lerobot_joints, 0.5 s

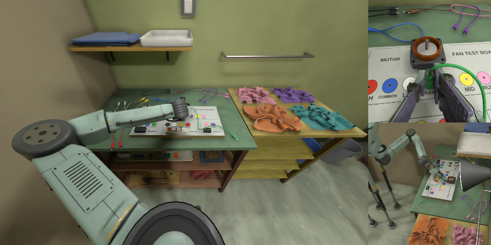R joints -53 103 93 124 -52 -56 107, 795 -121 57, 72 -23 -66, -28 -96 2, 12. Torso joints 557. Base. Camera 236 -15 511, 72 -13 -69, -18 -98 0
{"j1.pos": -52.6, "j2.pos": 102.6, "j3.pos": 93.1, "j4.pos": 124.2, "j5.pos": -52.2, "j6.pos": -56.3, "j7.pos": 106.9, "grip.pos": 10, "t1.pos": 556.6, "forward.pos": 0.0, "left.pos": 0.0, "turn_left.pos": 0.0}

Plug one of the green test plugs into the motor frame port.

{"j1.pos": -51.9, "j2.pos": 101.0, "j3.pos": 95.3, "j4.pos": 123.6, "j5.pos": -50.5, "j6.pos": -56.0, "j7.pos": 106.6, "grip.pos": 6, "t1.pos": 555.7, "forward.pos": 0.0, "left.pos": 0.0, "turn_left.pos": 0.0}
